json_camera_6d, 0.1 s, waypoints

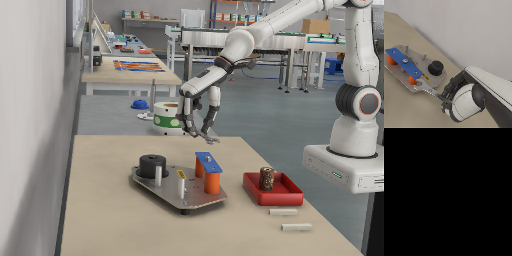R 21 5 1609, -2 98 22, -94 5 -34, 11, tips 21 51 175, 34 84 178, 9 84 178, -14 61 79, -31 60 72. Base. Camera 1347, 6 -97 -23
{"arm": {"position": [0.021, 0.005, 1.609], "rotation": [0.346, 0.211, -0.914, -0.938, 0.054, -0.343], "gripper": 0.011, "thumb": [0.021, 0.051, 0.175], "index": [0.034, 0.084, 0.178], "middle": [0.009, 0.084, 0.178], "ring": [-0.014, 0.061, 0.079], "little": [-0.031, 0.060, 0.072]}, "base": [0.000, 0.000, 0.000]}

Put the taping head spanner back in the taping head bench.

{"arm": {"position": [0.014, 0.006, 1.622], "rotation": [0.442, 0.207, -0.873, -0.897, 0.080, -0.435], "gripper": 0.000, "thumb": [0.023, 0.079, 0.164], "index": [0.031, 0.068, 0.172], "middle": [0.008, 0.069, 0.171], "ring": [-0.015, 0.061, 0.080], "little": [-0.030, 0.059, 0.073]}, "base": [0.000, 0.000, 0.000]}
